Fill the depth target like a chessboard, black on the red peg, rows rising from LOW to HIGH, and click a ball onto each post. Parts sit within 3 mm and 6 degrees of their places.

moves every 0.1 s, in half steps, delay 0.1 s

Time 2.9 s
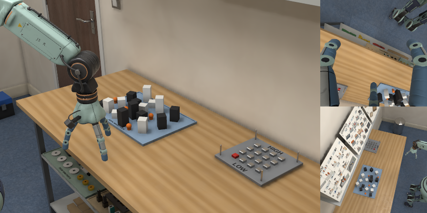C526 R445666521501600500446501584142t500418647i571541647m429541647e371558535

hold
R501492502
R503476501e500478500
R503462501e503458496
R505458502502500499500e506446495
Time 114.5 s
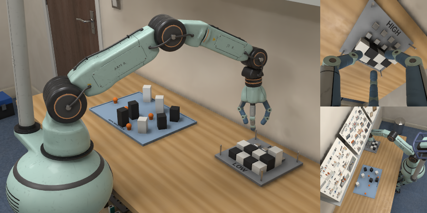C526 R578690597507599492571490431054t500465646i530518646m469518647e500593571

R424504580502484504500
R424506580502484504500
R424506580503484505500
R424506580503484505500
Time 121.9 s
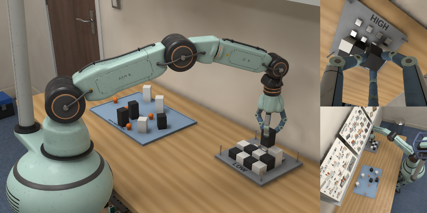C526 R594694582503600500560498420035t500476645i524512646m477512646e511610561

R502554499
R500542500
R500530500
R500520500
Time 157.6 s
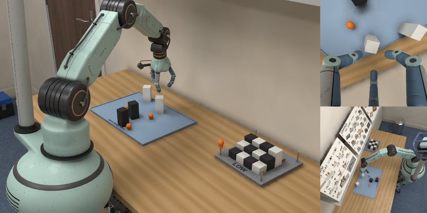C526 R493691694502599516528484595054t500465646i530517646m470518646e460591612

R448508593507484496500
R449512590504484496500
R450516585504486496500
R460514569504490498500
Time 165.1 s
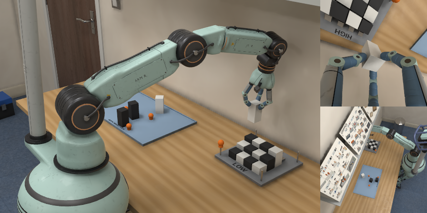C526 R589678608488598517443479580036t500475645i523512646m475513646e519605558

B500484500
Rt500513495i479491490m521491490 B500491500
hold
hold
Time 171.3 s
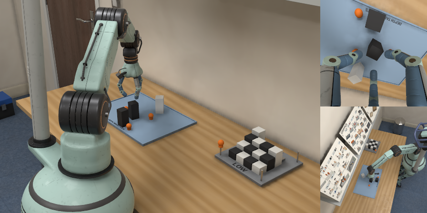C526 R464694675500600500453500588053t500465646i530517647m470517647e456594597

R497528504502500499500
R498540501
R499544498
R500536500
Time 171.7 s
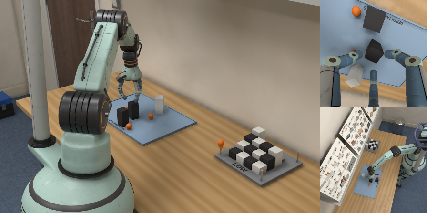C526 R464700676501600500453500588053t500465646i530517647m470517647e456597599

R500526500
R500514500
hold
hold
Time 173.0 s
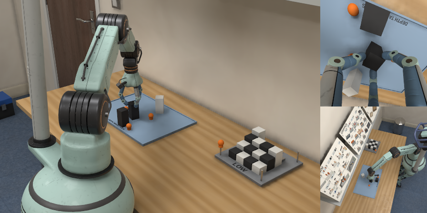C526 R464705676501600501453500588038t500474646i525513646m476513646e456599600

Rt500514495i477489489m523489489
R500496500t500513495
R500478500
R504456498
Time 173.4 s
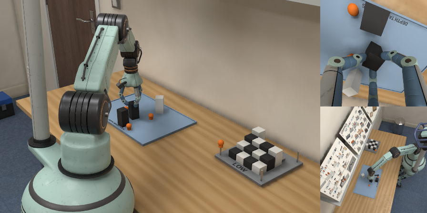C526 R464704676501600500453500588036t500475645i524512646m477511646e456598600

R519434488
R539422476
R562428463501498502500
R579446452
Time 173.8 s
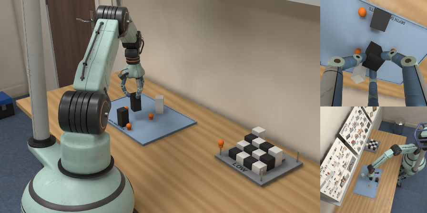C526 R470690672501600501453499588036t500475645i524512646m477511646e460587593

R590466447498498501500
R593480445497496499500
R595488444
R594490442500498500500
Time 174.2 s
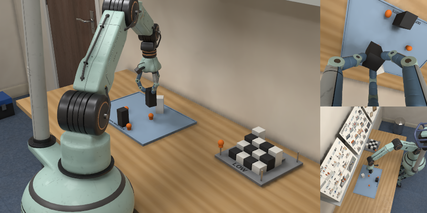C526 R490683660500600501451499587036t500475645i524512646m477511646e470579585

R596494441500496500500
R596496441
R595496444499498498500
R593494445500498500500i477491489m523491489
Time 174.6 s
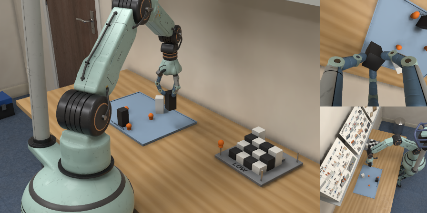C526 R511682648500600501449499586036t500475645i524512646m477511646e479576578

R594496442500496500500
R594496442
R595496444499498498500
R595496444
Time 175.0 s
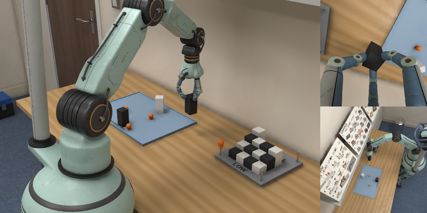C526 R532681635500600501447499585035t500475645i524512646m477512646e489577571

R594496442498498501500
R595494444500496500500
R595496444
R594496442499496498500
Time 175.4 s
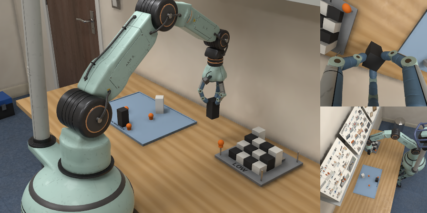C526 R556680621499600501445499584035t500476645i524512646m477512646e499581566

R596496441
R597498443499498498500
R595502444500498500500
R593506445500496500500
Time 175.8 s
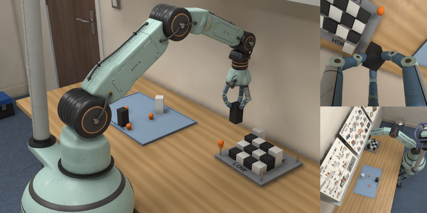C526 R577679608499600501443499582035t500476645i524512646m477512646e510589561

R590510447
R583512452
R563512464
R538510477
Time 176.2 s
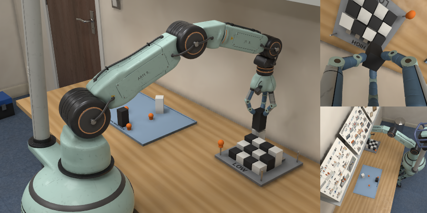C526 R593681598499600501442499582035t500476645i524512646m477512646e520603556

R515504490
hold
hold
R499516503501498497500
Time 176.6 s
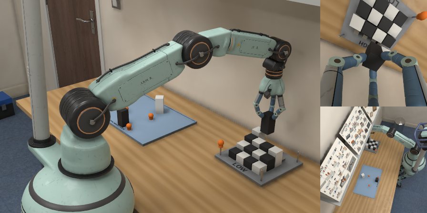C526 R596682596499600501442499582035t500476645i524512646m477512646e521605556

R499534503501496497500
R498556501i476491489m524491488
R498570501
R501566502
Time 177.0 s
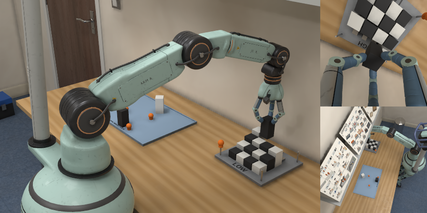C526 R596692597500600501441500581035t500476645i524512646m477512646e522608557

R500550500
R500532500
R500522500
R500516500
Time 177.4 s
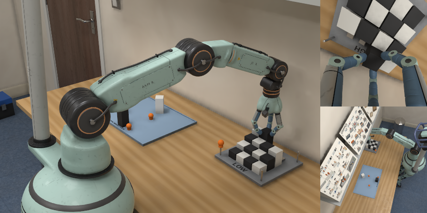C526 R596702597500600501441500581035t500476645i524512646m477512646e523613557

R500514500
R500510500
hold
hold
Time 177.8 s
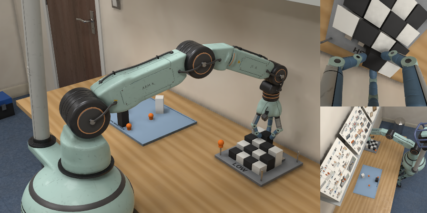C526 R596704597500600501441500581035t500476645i524512646m477512646e523613557

Rt500506498i487496495m513496495
Rt500501500i499500500m501500500
Rt500498500i502501500m498501500
Rt500496500i503502500m497502500
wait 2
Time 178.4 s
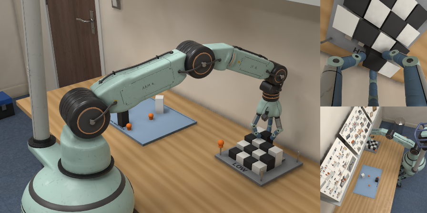C526 R596704597500600501441500581043t500472645i527514646m474514646e523613557

hold
hold
R498488501
R496468502
R481452512t500498500i501501500m499501500
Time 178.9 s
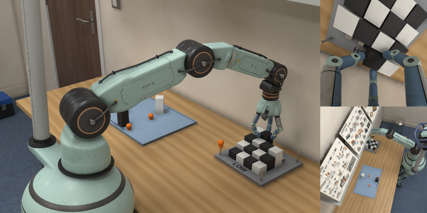C526 R596701597501600501441500581044t500471645i528515646m473514646e523611557

R458444528502500499500t500497501m498502500
R433450544501500497500t500502501i496499500m504499500
R417470554t500502501
R409488560502502499500t500503500
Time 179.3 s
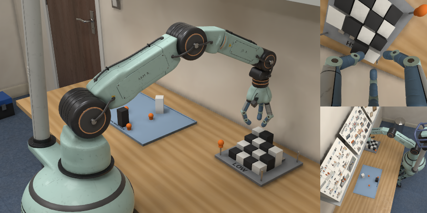C526 R583691606502600502441500581042t500471646i525514646m475514646e514596561

R408498561502502499500t500500501i499500500m501500500
R407500560501500497500t500505499i494497498m506497498
R407502560t500502500i498499500m501499500
R407502560502502499500t500506498i493496498m507496498
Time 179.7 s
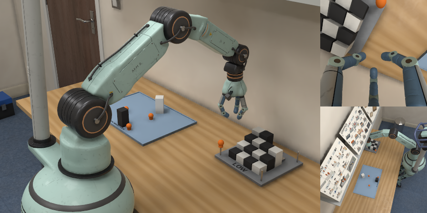C526 R562691619504600503442500581033t500475646i521512645m479512645e503586567

R408504561502502499500t500499500i502501501m499501501
R408502561502502499500t500499501i502501501m498501501
R408504561502502499500
R408502561502500499500
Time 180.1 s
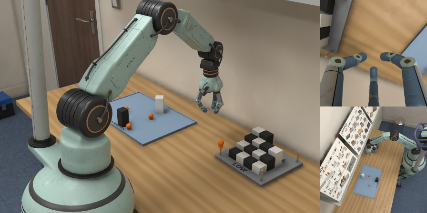C526 R542692633506600504443500582034t500474647i522513646m479513646e493582573

R408502561501500497500
R407504560501502497500
R406504562
R408502561504500498500
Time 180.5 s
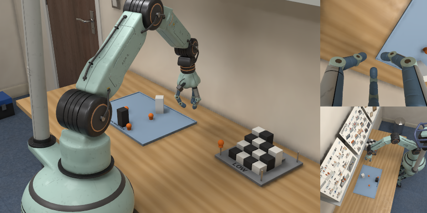C526 R521693646508600504444501583035t500474647i522513646m478513646e482581580

R409502560504500498500
R408502561502502499500
R406504562502502499500
R408504561
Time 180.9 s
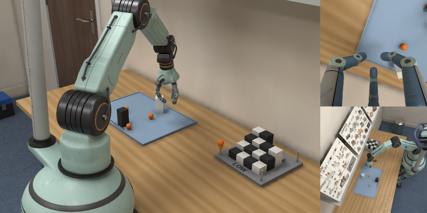C526 R501693660510599506444500583035t500474647i522513646m478513646e472583587

R409504560502500499500
R408502561503502496500
R408504561
R408506561504500498500
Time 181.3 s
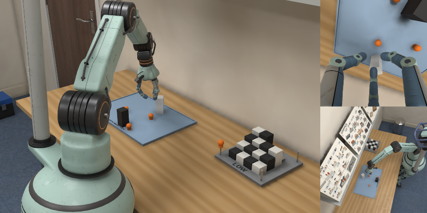C526 R480694673512599507445501584035t500474647i522513646m478513646e461589594

R406510562504500498500
R411512560
R416514555502500499500
R431514545
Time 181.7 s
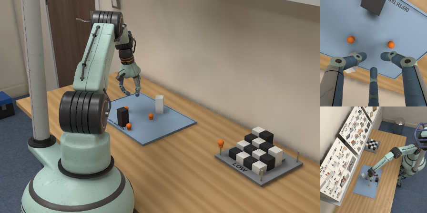C526 R458697687513599508445500584035t500474647i522513646m478513646e450600601

R453512532502500499500
R475508517
R492502506
hold
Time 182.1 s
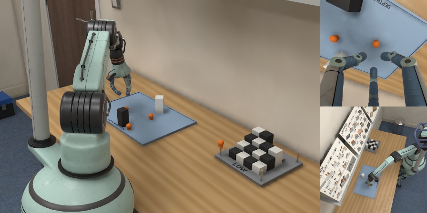C526 R454698691513599509446500584035t500474647i522513646m478513646e446606604

hold
hold
R500516500
R500534500
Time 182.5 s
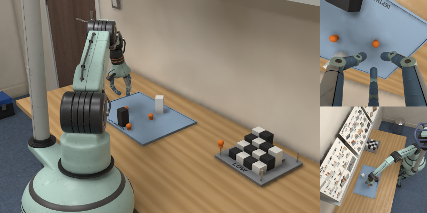C526 R454699691513599509445500584035t500474647i522513646m478513646e446606604

R501558502
R501574502
R502574499
R502556499
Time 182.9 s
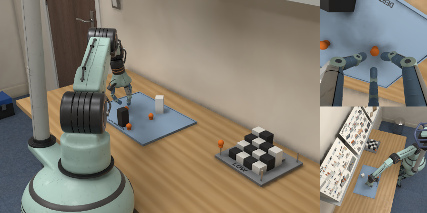C526 R454713691513599509445500584035t500474647i522513646m478513646e446615606

R500540500
R500528500
R500512500
hold
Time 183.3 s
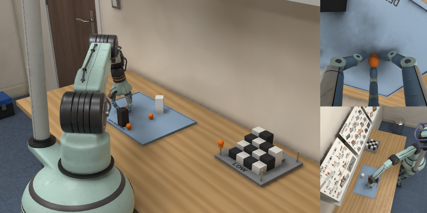C526 R454720691513599509445500584035t500474647i522513646m478513646e446619607

hold
Rt500512500i491495500m510494500
hold
Rt500506500i491495500m506496500
Rt500501500i498499500
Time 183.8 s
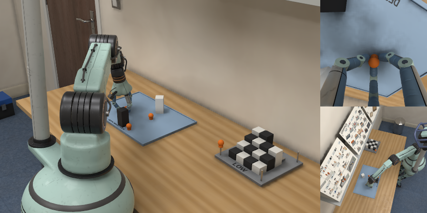C526 R454720691513599509445500584019t500484647i516509647m485509647e446619607

Rt500510495i489493493m512494493
Rt500519489i479488485m523488485
R500490500t500527483i469482475m532483475
R500470500t500529480i466480470m534481470
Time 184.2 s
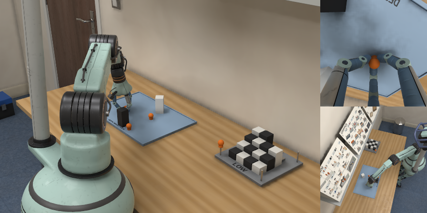C526 R454719691513599509445500584013t500487645i514508645m488507645e446619607

R512444492m533481471
R530422483498500501500t500526484i468481474m530482475
R553422472t500520488i474485481m524485482
R576438460t500522486i471483478m527484480
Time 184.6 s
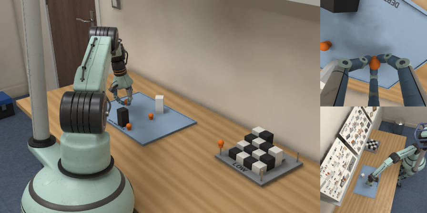C526 R458706688513599509445500584012t500488645i514508645m489507645e450605603

R589458454497500504500t500525484i468482474m530482476
R594474451t500528481i465480470m533481472
R599484449t500526483i468481473m530482475
R599490447498498501500t500520488i474484481m524486483
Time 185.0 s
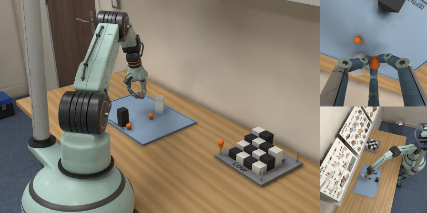C526 R478698678511599508445499584012t500488645i514508645m489507644e461594596

R600494446496498502500t500519489i474485482m523486484
R599496449
R599496449499500503500
R599496447499500503500
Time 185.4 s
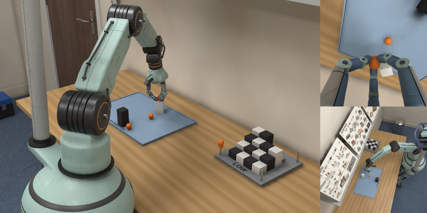C526 R500697667510599507444500583012t500487645i514508645m488507645e473589590

R599494449498498501500
R599496449498498501500
R599496449498500501500
R597496448498500501500
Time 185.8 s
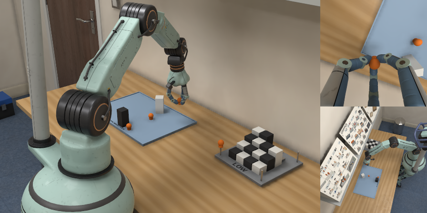C526 R522696655508599506444499583012t500487645i514508645m488507645e484588584

R597498448498500501500
R599496449498498501500
R599496449499498503500
R599496449499500503500
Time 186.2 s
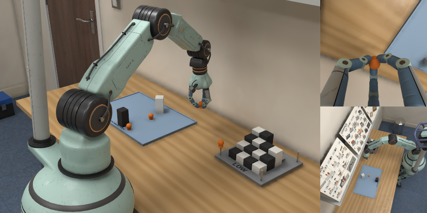C526 R544695644507600505443499582012t500487645i514508645m488507645e495591578

R599498449498500501500
R599496449498500501500
R601500448498498501500
R599504449
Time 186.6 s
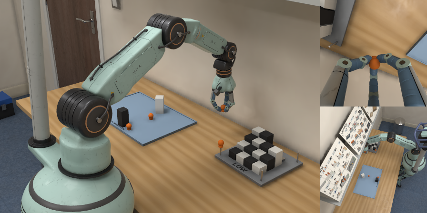C526 R566694632505600504443499582012t500487645i514508645m488507645e507599573

R598508449498500501500t500521487i473484479m525486482
R591512453t500520488i474484481m524487484
R574514461500500500500t500523486i471483477m527485480
R550510475t500525483i468481473m530483476
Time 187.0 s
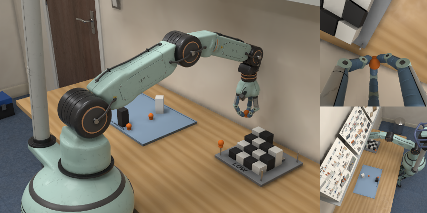C526 R586696621503600503442499582012t500487645i514508645m488507645e517615568

R527506487t500527482i467480471m531482474
R509504496t500528481i465480469m532481472
hold
Rm532481473
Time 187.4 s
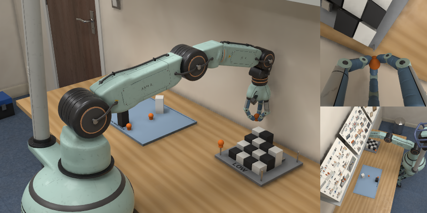C526 R591697618504600503442499582012t500488645i514508645m489507645e519619567

Rt501523486i470482476m527484480
R501510502t501519489i474484481m523487484
R502528504499500498500
R504542503498500496500
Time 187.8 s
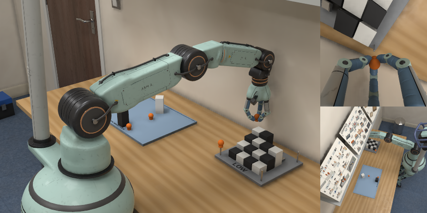C526 R591699618504600503442500582012t500487645i514508645m488507645e519622568

R503546501
R500540500
R500526500
R498516501
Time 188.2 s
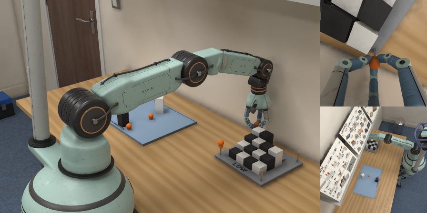C526 R592708619505600503442501582012t500487645i514508645m488507645e519626568

hold
hold
hold
R500506500
R500512500
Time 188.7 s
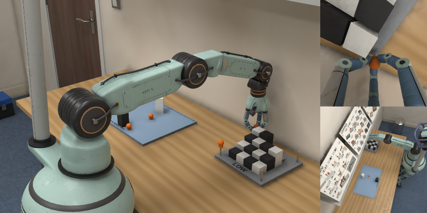C526 R592709619505600503442501582012t500487645i514508645m488507645e519627568

R502516499
R502522499t501523486i471483477m526485481
R500524500t501525483i468482473m529483477
R501520502t501528481i466480470m532481474
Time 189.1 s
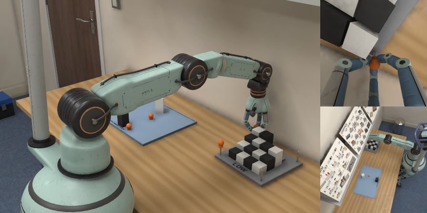C526 R592710619506600503442501582011t500488645i513507644m489507644e520628568

R501512502i467481472m533481471
R500502500
R500498500
R500496500
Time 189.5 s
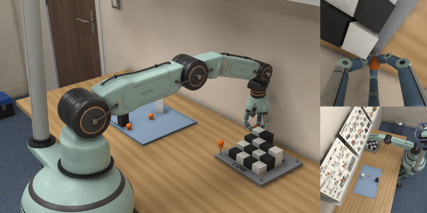C526 R592710619505600503442501582011t500488645i513508644m489507644e519627568

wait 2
Rt500515492i481489489m519489488
Rt500500499i499500500m501500500
R500496500t500498500i501501500m498501500
Rt500497499i503502499m497502499
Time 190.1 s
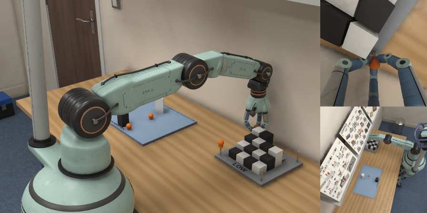C526 R592710619505600503442501582015t500486645i515508645m487507646e519627568

Rt500492500i506504500m493504500
Rt500489501i508505501m492505501
Rt500492501i506504501
Rt500497501i502501501m497502501
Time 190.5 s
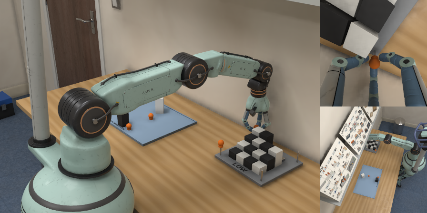C526 R592710619505600503442501582032t500476646i522512646m480512646e519627568

R498488501t500490501i508504501m491505501
R498468501
R486448512t500493500m493504500
R463434525
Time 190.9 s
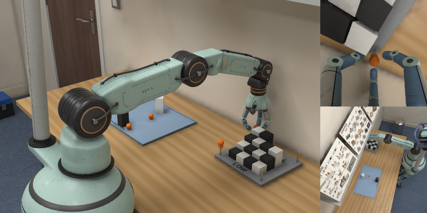C526 R591705619506600503442501582050t500466647i529516647m472516647e518621568

R442436540i501501500
R424452553501502502500
R412472561501510502500
R409484565504520503500
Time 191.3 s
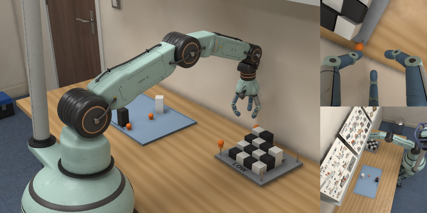C526 R578693629505600503444500583054t500465647i530517647m470518647e509605573

R409492563504526504500
R407496564504528504500
R411498564506528504500
R409500565506528504500
